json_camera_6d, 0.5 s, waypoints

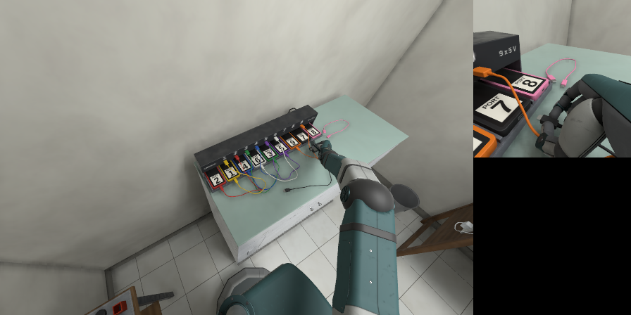R 420 -59 968, -29 0 96, 83 -49 26, 1, tips 20 35 107, 18 57 107, 6 45 63. Base. Head 60 55. Camera 784, 0 -57 -82
{"arm": {"position": [0.420, -0.059, 0.968], "rotation": [-0.469, -0.872, -0.140, 0.833, -0.490, 0.258], "gripper": 0.001, "thumb": [0.020, 0.035, 0.107], "index": [0.018, 0.057, 0.107], "middle": [0.006, 0.045, 0.063]}, "base": [0.000, 0.000, 0.000], "head": [1.046, 0.959]}

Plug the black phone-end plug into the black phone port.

{"arm": {"position": [0.413, -0.064, 0.984], "rotation": [-0.477, -0.867, -0.145, 0.826, -0.498, 0.264], "gripper": 0.000, "thumb": [0.020, 0.055, 0.093], "index": [0.022, 0.039, 0.095], "middle": [0.006, 0.045, 0.063]}, "base": [0.000, 0.000, 0.000], "head": [1.045, 0.959]}
